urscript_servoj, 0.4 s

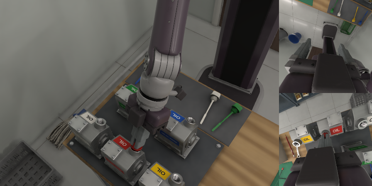R joints -15 88 -7 47 155 -28 -129, 706 -58 137, 48 -7 -87, -25 -97 -6, 4. L joints -9 -14 20 118 0 56 9, 317 150 436, 0 0 -100, 0 -100 0, 94. Torso joints 912. Camera 901 136 771, -42 -35 -84, -52 85 -10
servoj([-0.2674, 1.5298, -0.1257, 0.8240, 2.7032, -0.4816, -2.2597]) # right
rq_move(244) # right
servoj([-0.1493, -0.2396, 0.3418, 2.0588, -0.0003, 0.9799, 0.1494]) # left
rq_move(0) # left
set_torso([0.912])

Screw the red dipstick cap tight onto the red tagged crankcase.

servoj([-0.2705, 1.5049, -0.0778, 0.8004, 2.6897, -0.4832, -1.3270]) # right
rq_move(255) # right
servoj([-0.1480, -0.2410, 0.3418, 2.0602, 0.0000, 0.9798, 0.1479]) # left
